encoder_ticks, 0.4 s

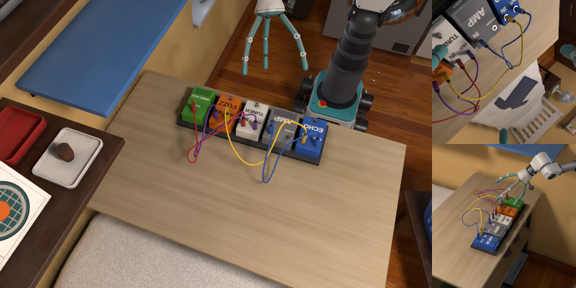R joints 106 79 -85 139 77 -64 38, 575 -237 1056, 60 30 -74, 67 33 67, 175, tips 0 -96 200, 84 48 200, -84 48 200. Torso joints 282. Base. Camera 1329 -92 1842, -49 -21 -84, -37 93 -2
3250,2951,1075,3629,2929,1323,2481,175,0,-96,200,84,48,200,-84,48,200,282,0,0,2048

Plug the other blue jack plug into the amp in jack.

done
